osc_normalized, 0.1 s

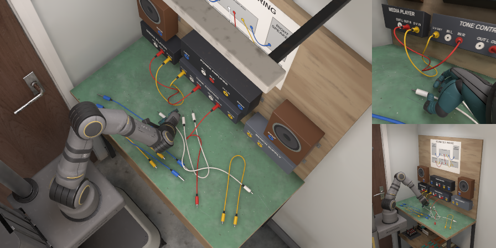R 493 43 22, 1 54 -84, 100 -2 0, 9, tips 15 24 90, 15 55 91, 5 36 62. Base. Camera 86 -510 1593, 26 28 -92, 73 -68 0

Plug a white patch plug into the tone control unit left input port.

[0.001, 0.002, -0.006, 0.000, 0.000, 0.000, 0.78, 0.000, 0.000, 0.000, 0.000, 0.000, 0.000, 0.000, 0.000, 0.000, 0.000, 0.000, 0.000]
